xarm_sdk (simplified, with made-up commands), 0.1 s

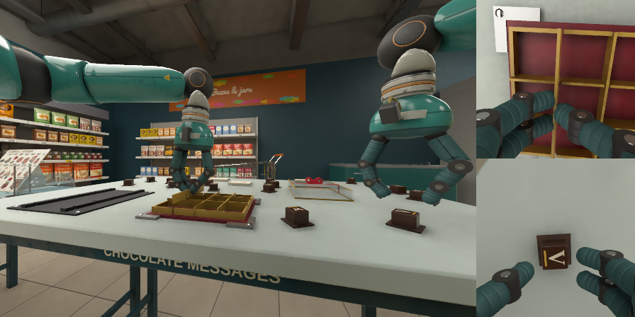R 513 -133 59, 1 1 -100, 59 81 1, 36, tips 0 -27 146, 12 26 147, -12 26 147. L 482 258 44, -1 7 -100, 14 -99 -7, 0, tips 0 6 143, 12 -7 145, -12 -7 145. Base. Head 20 0. Camera 177 31 111, 94 35 0, 35 -94 0
right.set_servo_cartesian([512.9, -133.0, 58.5, 179.2, 0.4, 144.1])
right.set_gripper_position(244)
right.move_thumb(0.0, -27.4, 145.6)
right.move_index(11.5, 25.9, 146.6)
right.move_middle(-11.5, 25.8, 146.6)
left.set_servo_cartesian([481.9, 258.2, 43.7, -176.1, 0.3, 7.8])
left.set_gripper_position(0)
left.move_thumb(0.0, 6.5, 143.4)
left.move_index(11.5, -7.0, 145.4)
left.move_middle(-11.5, -6.9, 145.3)
base.move(0.0, 0.0, 0.0)
head.move(20.3, 0.0)

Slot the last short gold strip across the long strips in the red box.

right.set_gripper_position(243)
right.move_thumb(0.0, -27.6, 145.2)
right.move_index(11.5, 26.0, 146.2)
right.move_middle(-11.5, 26.1, 146.2)
left.set_servo_cartesian([482.8, 258.6, 39.7, -176.1, 0.3, 7.8])
left.move_thumb(0.0, -13.9, 131.7)
left.move_index(11.5, 9.9, 137.2)
left.move_middle(-11.5, 9.9, 136.6)
